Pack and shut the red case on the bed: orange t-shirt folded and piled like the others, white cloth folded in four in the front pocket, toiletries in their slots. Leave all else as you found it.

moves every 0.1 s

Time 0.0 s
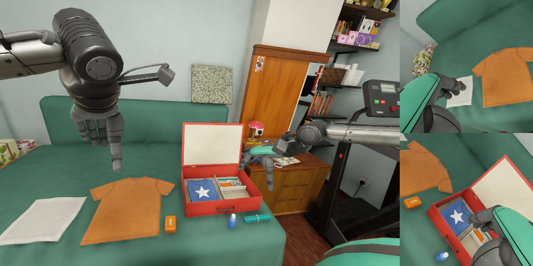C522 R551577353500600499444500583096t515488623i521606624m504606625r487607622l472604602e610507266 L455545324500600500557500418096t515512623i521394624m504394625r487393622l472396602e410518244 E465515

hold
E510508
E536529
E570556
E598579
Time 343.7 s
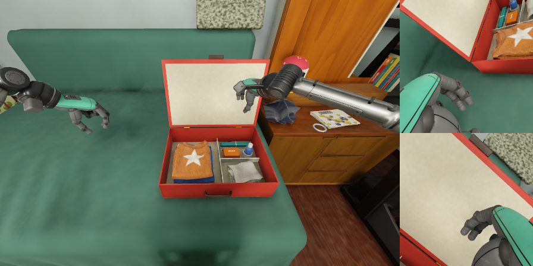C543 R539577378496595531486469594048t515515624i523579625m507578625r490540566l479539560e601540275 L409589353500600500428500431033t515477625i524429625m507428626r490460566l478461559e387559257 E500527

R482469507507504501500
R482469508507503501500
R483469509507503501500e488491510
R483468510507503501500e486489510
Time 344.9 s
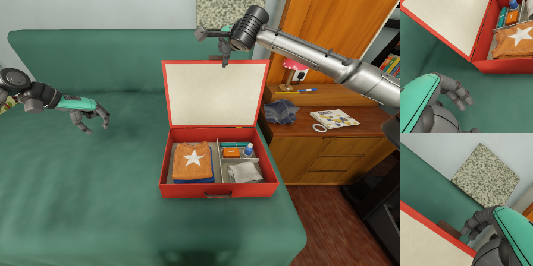C543 R519541395499584554497446584048t515515624i523579625m507578625r490540566l479539560e580530288 L409589353500600500428500431033t515477625i524429625m507428626r490460566l478461559e387559258 E500527

R494498521502501501500e480496507
R495501523502501501500e478498507
R496501524
R497502524
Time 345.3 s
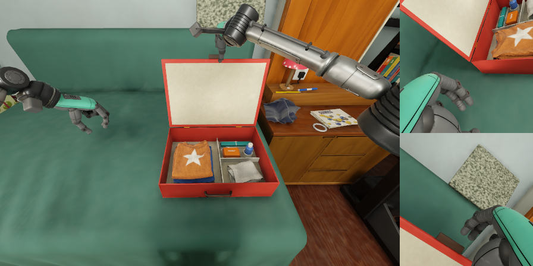C543 R517540405499583556499444583048t515515624i523579625m507578625r490540566l479539560e570528291 L409588353500600500428500431033t515477625i524429625m507428626r490460566l478461559e387559257 E500527

R498502522
R499502513
hold
hold
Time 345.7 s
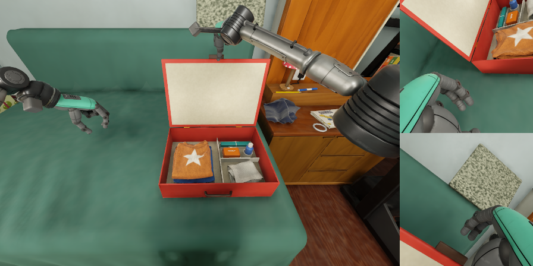C543 R516541411499583556499444583048t515515624i523579625m507578625r490540566l479539560e563528292 L409588353500600500428500431033t515477625i524429625m507428626r490460566l478461559e387559257 E500527

R501500500501501500500
hold
hold
R499502500t500503500i500497500m500498500
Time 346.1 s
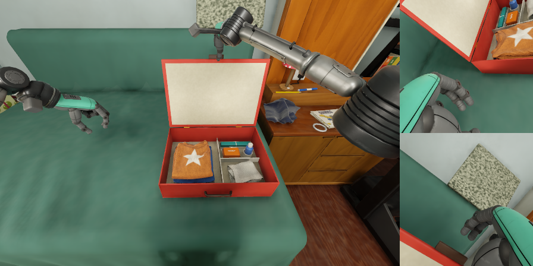C543 R516541411499582557499443582048t515515624i523579625m507578625r490540566l479539560e563529292 L409588353500600500428500431033t515477625i524429625m507428626r490460566l478461559e387559257 E500527

R499505501t500505500i500495500m500496500
R499508502t500505500i500495500m500496500
R499510502t500505500i500495500m500496501
R499511502t500504500i500495500m500496501
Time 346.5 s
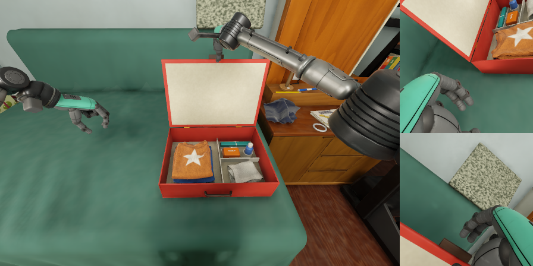C543 R516544412499582557499443582038t515520625i523573625m507574625r490540566l479539560e562530292 L409588353500600500428500431033t515477625i524429625m507428626r490460566l478461559e387559257 E500527

R498511502500499499500t500504500m500495500
R498510503t500504499m500498499
R498509503500500500500t500501500m500498500
R498509502t500503500i500498500m500498500
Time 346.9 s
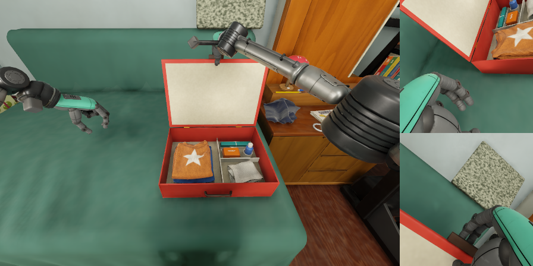C543 R515549413500583556498444582030t515525624i523569625m507570625r490540566l479539560e560532292 L409588353500600500428500431033t515477625i524429625m507428626r490460566l478461559e387559257 E500527

R499507501t500507499i500496499m500496499r500500498l500500498
R500504501t499500500i501500500m499500500r499500500l500500499
Ri500501500m500501500r500500501l500500501
Rt500496501r500500501l500500501
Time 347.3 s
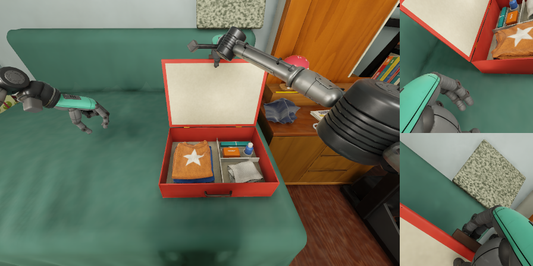C543 R515551413499583556499444583028t515526624i524568625m506568625r490540566l479539560e559533292 L409588353500600500428500431033t515477625i524429625m507428626r490460566l478461559e387559257 E500527

hold
R500499499
R500499496
R501498492
R502497489501500500500
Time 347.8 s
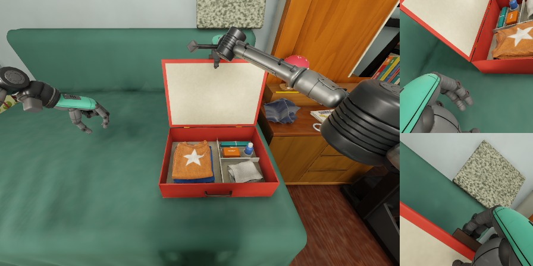C543 R515551412499582557499443582029t515525625i523569625m506569625r490540566l478539560e561533292 L409588353500600500428500431033t515477625i524429625m507428626r490460566l478461559e387559257 E500527

R501496488
R501496487501500500500e516498497
R500497486e516497497
R500496485501500500500
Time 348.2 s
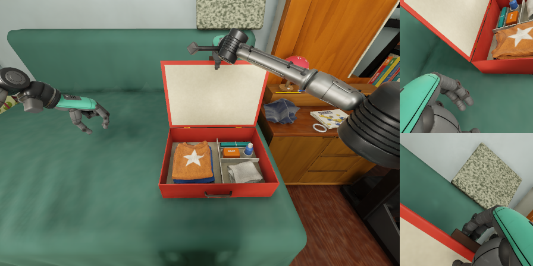C543 R515550407499582558499442581029t515525625i523569625m506569625r490540566l478539560e568533291 L409589353500600500428500431033t515477625i524429625m507428626r490460566l478461559e387559257 E500527

R500498484
R500497484501500500500i501499500
R500498484
R500498483501500500500
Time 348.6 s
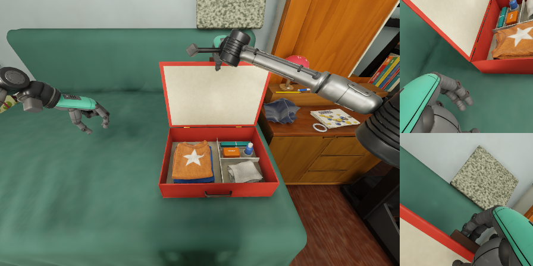C543 R515549400500581559499441581029t515525625i524569625m506569625r490540566l478539560e574534290 L409589353500600500428500431033t515477625i524429625m507428626r490460566l478461559e387559257 E500527

R500499483501500500500
R501500483501500500500
R501500483501500500500i499500500
R500500483501500500500
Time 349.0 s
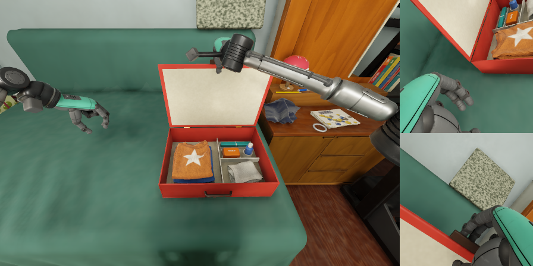C543 R515549393500580561499439580029t515525625i524569625m506569625r490540566l478539560e580535288 L409589353500600500428500431033t515477625i524429625m507428626r490460566l478461559e387559257 E500527

R500500484501500500500e511499495
R500500484501500500500
R501499485501500500500
R500501485501500500500
